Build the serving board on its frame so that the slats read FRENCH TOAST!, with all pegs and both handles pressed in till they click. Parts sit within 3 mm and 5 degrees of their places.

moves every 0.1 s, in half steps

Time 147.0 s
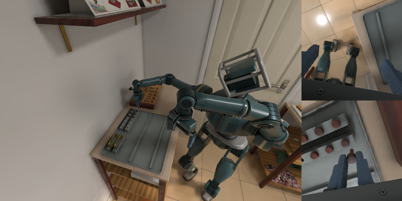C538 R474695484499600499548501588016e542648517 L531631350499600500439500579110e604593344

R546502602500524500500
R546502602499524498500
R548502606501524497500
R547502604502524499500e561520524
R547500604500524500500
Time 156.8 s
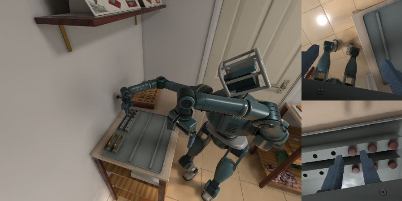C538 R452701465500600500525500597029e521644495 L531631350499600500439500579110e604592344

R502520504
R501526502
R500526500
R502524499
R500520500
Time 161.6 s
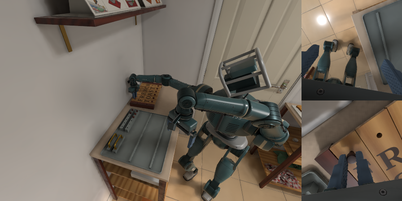C538 R460705526500600500559500580016e534647510 L531631349499600500439500579110e604592344

hold
hold
R500506500
hold
hold
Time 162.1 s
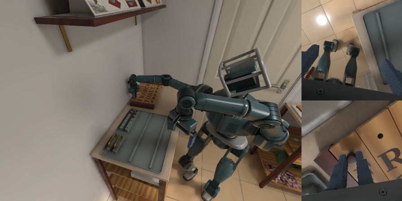C538 R460705526500600500559500580016e534647510 L531631349499600500439500579110e604592344

R498506501500500500510
R498506501500500500509
hold
hold
R502496499
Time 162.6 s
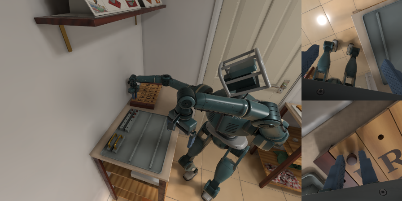C538 R460706526500600500559500580025e534647510 L531631349499600500439500579110e604592344

R500484500
R500474500500500500495
R502478499
hold
hold
hold
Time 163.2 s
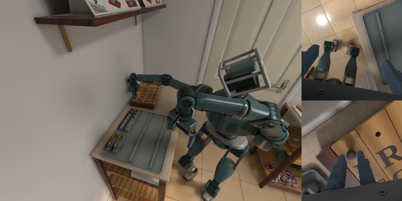C538 R461702526500600500559500580020e534647511 L531631350499600500439500579110e604592344

R500500500500500500487
hold
hold
hold
R500506500
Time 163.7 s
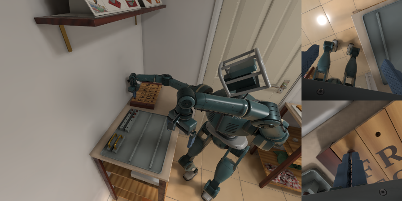C538 R461702526500600500559500580004e534647511 L531631350499600500439500579110e604592344

R500516500
R500524500
R500528500
R499536503
R499544503
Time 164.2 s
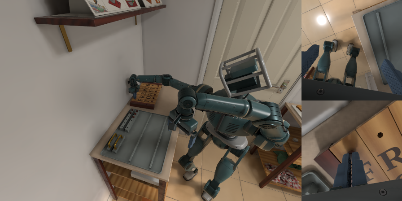C538 R461706526499600500559500580004e534647510 L532631349499600500439499579110e604592344

R499536503
hold
hold
hold
hold
R499504503
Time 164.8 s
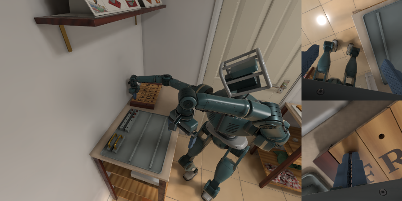C538 R461707526499600500559501580004e534647510 L532631349499600500439499579110e604592344

R501480502
R511470494
R525472487
R523486488
R514496492
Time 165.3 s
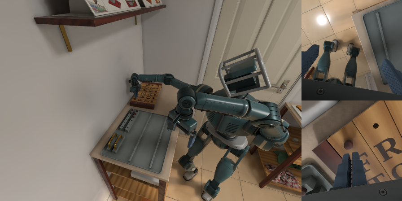C538 R464702524499600501559500581004e539647514 L531631350499600500439500579110e604593344

R507500496
hold
hold
hold
B499500500
B494497502
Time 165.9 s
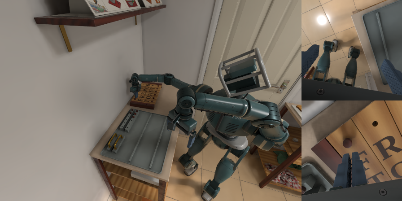C538 R465702524500600500559500580004e540647515 L531631350499600500439500579110e604592344

B486491505
B475485508
B464479511
B455474514
B449469516
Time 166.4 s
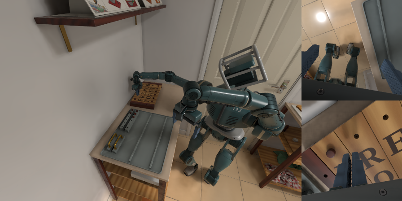C538 R468702535500600501556500583004e543647527 L541631364499600500436500577110e613592358

B444466518
B443466518
R499500498 B442465519
B444466519
B447468518
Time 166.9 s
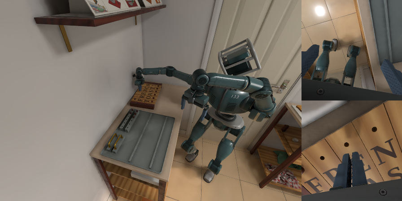C538 R472702555500600500551500586004e548647554 L555631388499600500432500573110e629592389

B453472515
B462477512
B470482510
B480488507
B490494503
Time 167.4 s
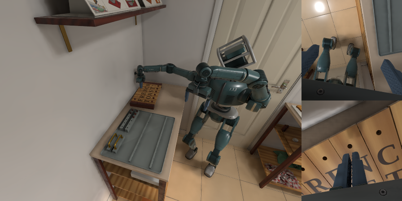C538 R475702569500600500547500588004e550647570 L565631406499600500429500570110e638592410

hold
hold
hold
hold
hold
hold
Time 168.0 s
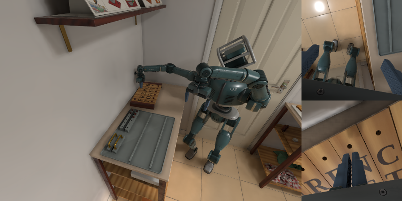C538 R474702569500600500547500588004e550647571 L565631406499600500429500570110e638592410

R497500482500498500525
R496500461
R492500428500494500500
R492500405500494500500
R489498391500492500500
